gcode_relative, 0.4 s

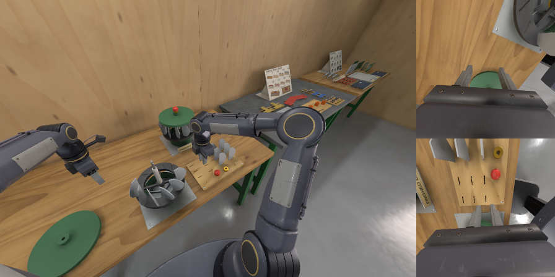R 470 -158 146, 1 0 -100, -96 -29 -1, 20. L 513 284 176, 0 -1 -100, -86 -51 1, 60. Base. Camera 52 -29 672, 70 -26 -66, -35 -94 0

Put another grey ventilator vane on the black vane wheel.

T1 G91 G1 X25.7 Y-88.4 Z-40.6 A-0.1 B0.8 C-1.5 S20.1
